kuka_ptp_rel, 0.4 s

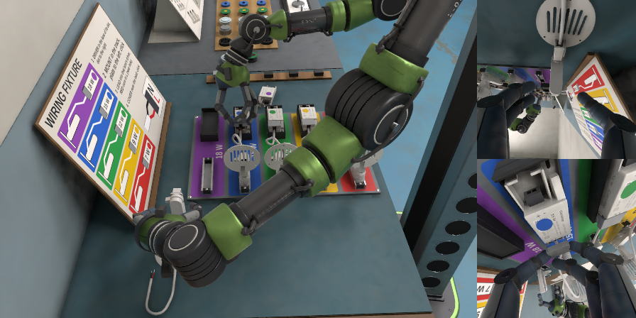R joints -17 1 86 -157 51 27, 482 28 69, -18 61 -77, -97 1 24, 12, tips 0 -17 144, 12 25 147, -12 -1 139. L joints 40 24 50 69 -71 145, 565 375 100, 12 -81 -57, 99 13 3, 64, tips 0 41 146, 12 -40 147, -12 -40 147. Torso joints 743. Base. Camera 339 898 764, 12 -72 -69, -99 -14 -3

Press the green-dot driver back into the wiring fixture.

R: PTP_REL {A1 0.02, A2 0.39, A3 -2.85, A4 0.83, A5 -2.26, A6 -1.28}
R: GRIP(0.0)
L: GRIP(64.6)
